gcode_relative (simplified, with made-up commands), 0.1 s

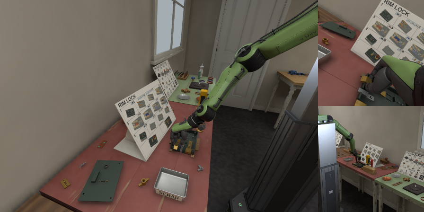R 66 -654 36, 9 -3 -100, -11 -99 2, 5, tips 16 33 124, 16 60 126, 7 45 63, -10 43 55. Base. Camera 664 -611 550, -87 -21 -45, -25 97 3

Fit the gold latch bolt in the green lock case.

G91 G1 X0.0 Y0.0 Z0.0 A0.0 B0.0 C0.0 S0.0
